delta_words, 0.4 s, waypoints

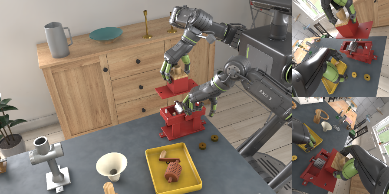R 70 554 930, 0 100 1, -94 0 -35, 52, tips 15 11 124, 24 79 125, 6 79 125, -10 43 56, -22 42 51. L 139 618 789, -1 100 0, 94 1 -35, 56, tips 15 -11 124, 24 -82 125, 6 -83 125, -10 -40 66, -22 -39 59. Base. Camera 779, -5 56 82, 100 8 0

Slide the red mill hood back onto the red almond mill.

R right 14 down 33 near 45 tipaway 0 close 15t503531494i499485498m499485496r500500500l500500500 L right 30 down 30 near 24 cw 16 open 1t500500500i500500500r500500499l500500500 B500500500
